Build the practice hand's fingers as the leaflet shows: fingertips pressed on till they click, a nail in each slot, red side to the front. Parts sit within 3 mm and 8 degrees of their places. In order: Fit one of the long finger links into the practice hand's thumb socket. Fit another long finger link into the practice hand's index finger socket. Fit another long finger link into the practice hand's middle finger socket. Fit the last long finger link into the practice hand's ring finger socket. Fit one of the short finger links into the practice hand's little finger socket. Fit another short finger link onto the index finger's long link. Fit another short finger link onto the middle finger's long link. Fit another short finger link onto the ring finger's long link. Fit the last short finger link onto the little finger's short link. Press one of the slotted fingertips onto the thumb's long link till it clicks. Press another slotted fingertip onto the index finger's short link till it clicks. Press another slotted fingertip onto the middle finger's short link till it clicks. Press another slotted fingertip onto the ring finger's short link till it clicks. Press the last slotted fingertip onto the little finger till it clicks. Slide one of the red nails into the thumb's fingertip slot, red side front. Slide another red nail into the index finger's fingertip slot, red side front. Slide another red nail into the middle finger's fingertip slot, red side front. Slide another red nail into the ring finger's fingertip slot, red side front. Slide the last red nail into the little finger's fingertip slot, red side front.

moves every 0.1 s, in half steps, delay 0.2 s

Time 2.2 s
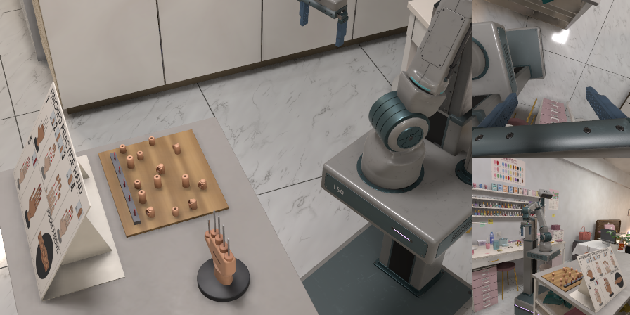C545 R550798653501600500432501573110e622724606

hold
R500496500
R500486500e500486500
R500472500e500470500
R500458500e500458500
R500448500e502456499
R500446500e502456499
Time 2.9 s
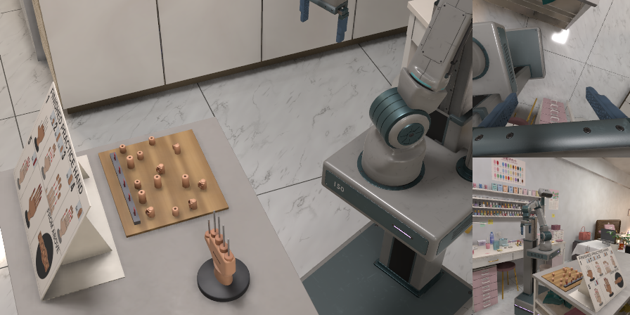C545 R550794653501600500432501573110e622721606

R500452500e500456500
R500458500e500456500
R500458500e500456500
R500458500e500456500
R500454500e500456500
